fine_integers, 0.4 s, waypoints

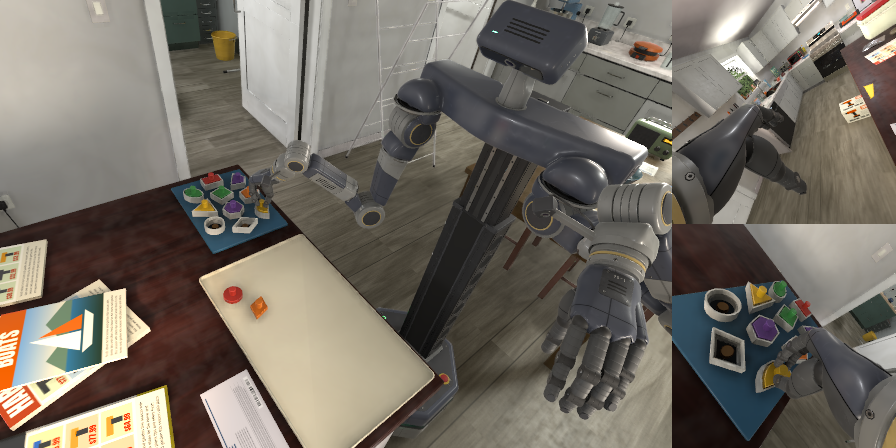R 411 -450 53, 0 0 -100, 35 -94 0, 9, tips 15 32 124, 24 56 125, 6 56 125, -10 43 56, -22 42 51. L 489 381 409, 40 15 -91, -85 -31 -42, 96, tips 15 12 123, 21 -106 124, 4 -106 125, -13 -107 122, -28 -104 102. Base. Camera 880 356 821, -53 -52 -67, -77 63 12
41072,-45009,5315,30899,5649,26,850,1457,3250,12420,2413,5567,12498,592,5633,12541,-1029,4314,5610,-2189,4188,5117,48915,38129,40945,-22602,15859,-3494,9600,1507,1200,12308,2107,-10566,12423,400,-10619,12530,-1251,-10691,12154,-2812,-10438,10222,0,0,0

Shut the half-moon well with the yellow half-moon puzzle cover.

41069,-44966,4996,30939,5420,66,1150,1468,3052,12408,2387,5809,12528,545,5854,12541,-971,4195,5618,-2113,4097,5210,48924,38169,40932,-22601,15858,-3495,9600,1507,1200,12308,2107,-10566,12423,400,-10619,12530,-1251,-10691,12154,-2812,-10438,10222,-27,-51,-3
